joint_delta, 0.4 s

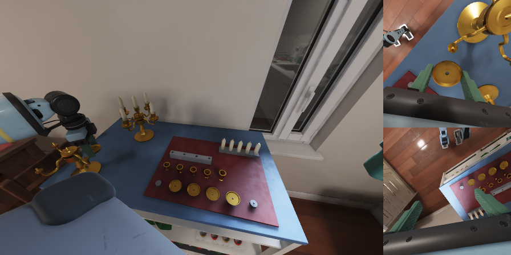R joints 138 34 -67 109 127 -115 88, 335 -147 480, 0 0 -100, 0 100 0, 110. L joints 103 109 -82 111 93 -89 -34, 281 589 202, 0 -1 -100, 60 80 -1, 57. Torso joints 451. Base. Head 30 36. Camera 163 44 591, 70 40 -59, 50 -87 0

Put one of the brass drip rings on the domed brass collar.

R499500500501499500500500 L518521497345496475325490
